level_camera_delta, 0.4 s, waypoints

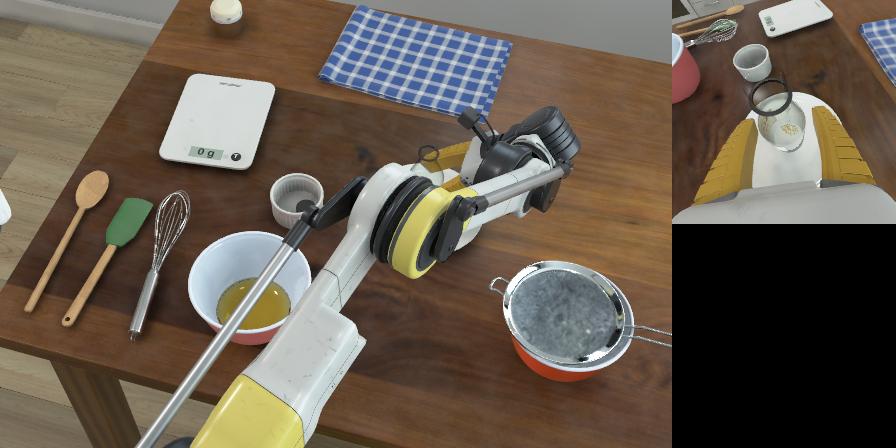R 128 1195 999, -67 71 24, 34 0 94, 82. Camera 2026, -1 79 61, 100 1 0

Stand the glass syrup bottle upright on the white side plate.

R504497499499499499499
